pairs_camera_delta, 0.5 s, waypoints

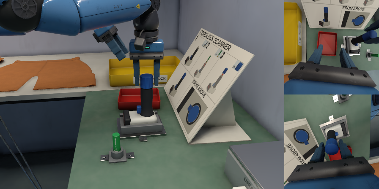R 14 -42 725, 1 91 42, -100 1 2, 47. L -70 -147 858, 55 77 30, -8 42 -91, 56. Base. Camera 427, -1 -91 -42

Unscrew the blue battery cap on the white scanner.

R: position x=+0 y=+0 z=+0 rotation rx=+0.7 ry=+57.2 rz=+26.1 | base forward=+0 left=+0 turn_left=+0.0
